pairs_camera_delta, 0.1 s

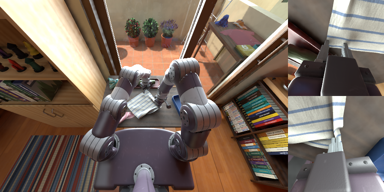R 126 82 813, 0 54 84, 74 -56 36, 2. L 16 -50 910, 1 53 85, -81 50 -31, 40. Base. Head 0 57. Camera 760, 0 -54 -84

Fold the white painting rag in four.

R: grip=+1 | L: position x=+0 y=+3 z=+4 rotation rx=+0.2 ry=+0.0 rz=-0.2 | base forward=+0 left=+0 turn_left=+0.0 | head pan=-0.1 tilt=+0.0
